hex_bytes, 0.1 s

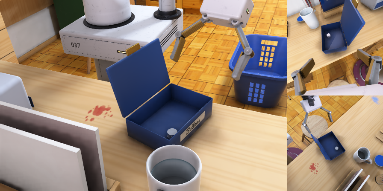R 106 349 588, -43 74 -52, -77 0 64, 144. Camera 427, -4 57 82, 100 8 0

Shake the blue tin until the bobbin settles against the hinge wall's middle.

7FD8078A9800800800002
